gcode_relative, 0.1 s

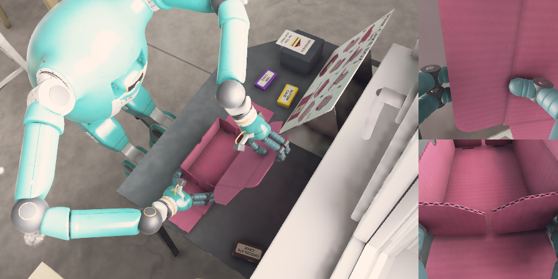R 500 -157 24, 7 87 -49, 100 -8 0, 126, tips 0 -74 144, 12 75 145, -12 73 146. L 689 -40 170, 54 -2 -84, -84 6 -54, 43, tips 0 30 129, 12 -30 131, -12 -30 131. Base. Camera 916 -529 1185, -35 38 -86, 84 53 -11

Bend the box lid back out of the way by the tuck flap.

T1 G91 G1 X0.0 Y0.0 Z0.0 A0.0 B0.0 C0.0 S116.0
T2 G91 G1 X-1.2 Y0.2 Z0.5 A-0.3 B-6.0 C0.1 S43.4
